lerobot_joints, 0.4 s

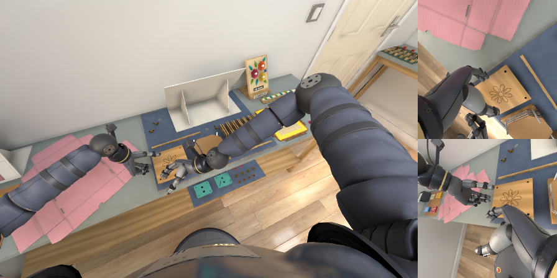R joints 88 17 -133 110 161 14 19, 353 116 129, -52 75 -42, 83 31 -47, 80, tips 15 -1 124, 24 94 126, 6 94 126, -10 40 66, -22 39 59. L joints 33 53 -51 108 66 -75 148, 471 186 90, 21 -78 -59, 15 -57 81, 80, tips 15 1 125, 24 -94 126, 7 -95 126, -10 -40 66, -21 -39 59. Torso joints 777. Base. Head -8 53. Camera 124 -10 680, 59 -8 -80, -13 -99 0
{"right_j1.pos": 87.6, "right_j2.pos": 16.6, "right_j3.pos": -132.7, "right_j4.pos": 109.5, "right_j5.pos": 160.7, "right_j6.pos": 13.7, "right_j7.pos": 18.8, "right_grip.pos": 83, "right_thumb_x.pos": 14.7, "right_thumb_y.pos": -0.7, "right_thumb_z.pos": 124.4, "right_index_x.pos": 24.1, "right_index_y.pos": 93.8, "right_index_z.pos": 125.9, "right_middle_x.pos": 6.1, "right_middle_y.pos": 94.4, "right_middle_z.pos": 125.6, "right_ring_x.pos": -10.0, "right_ring_y.pos": 39.9, "right_ring_z.pos": 65.9, "right_little_x.pos": -21.7, "right_little_y.pos": 39.1, "right_little_z.pos": 59.4, "left_j1.pos": 32.7, "left_j2.pos": 52.5, "left_j3.pos": -51.1, "left_j4.pos": 107.8, "left_j5.pos": 66.0, "left_j6.pos": -74.5, "left_j7.pos": 147.8, "left_grip.pos": 83, "left_thumb_x.pos": 15.1, "left_thumb_y.pos": 0.8, "left_thumb_z.pos": 124.6, "left_index_x.pos": 23.7, "left_index_y.pos": -93.8, "left_index_z.pos": 125.8, "left_middle_x.pos": 6.7, "left_middle_y.pos": -94.5, "left_middle_z.pos": 125.6, "left_ring_x.pos": -10.2, "left_ring_y.pos": -39.9, "left_ring_z.pos": 65.9, "left_little_x.pos": -21.3, "left_little_y.pos": -39.1, "left_little_z.pos": 59.4, "t1.pos": 777.2, "forward.pos": 0.0, "left.pos": 0.0, "turn_left.pos": 0.0, "pan.pos": -7.7, "tilt.pos": 53.3}

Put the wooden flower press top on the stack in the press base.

{"right_j1.pos": 105.2, "right_j2.pos": -3.5, "right_j3.pos": -146.5, "right_j4.pos": 98.6, "right_j5.pos": 160.8, "right_j6.pos": -5.1, "right_j7.pos": 65.5, "right_grip.pos": 83, "right_thumb_x.pos": 14.8, "right_thumb_y.pos": -0.6, "right_thumb_z.pos": 124.4, "right_index_x.pos": 24.0, "right_index_y.pos": 94.0, "right_index_z.pos": 125.8, "right_middle_x.pos": 6.0, "right_middle_y.pos": 93.8, "right_middle_z.pos": 125.6, "right_ring_x.pos": -10.0, "right_ring_y.pos": 40.0, "right_ring_z.pos": 65.5, "right_little_x.pos": -20.9, "right_little_y.pos": 38.6, "right_little_z.pos": 59.7, "left_j1.pos": 32.7, "left_j2.pos": 52.5, "left_j3.pos": -51.1, "left_j4.pos": 107.9, "left_j5.pos": 66.0, "left_j6.pos": -74.6, "left_j7.pos": 147.9, "left_grip.pos": 83, "left_thumb_x.pos": 15.1, "left_thumb_y.pos": 0.8, "left_thumb_z.pos": 124.6, "left_index_x.pos": 23.7, "left_index_y.pos": -94.0, "left_index_z.pos": 125.8, "left_middle_x.pos": 6.6, "left_middle_y.pos": -94.7, "left_middle_z.pos": 125.6, "left_ring_x.pos": -10.3, "left_ring_y.pos": -39.8, "left_ring_z.pos": 65.9, "left_little_x.pos": -21.8, "left_little_y.pos": -39.2, "left_little_z.pos": 58.7, "t1.pos": 776.8, "forward.pos": 0.0, "left.pos": 0.0, "turn_left.pos": 0.0, "pan.pos": -7.5, "tilt.pos": 53.3}
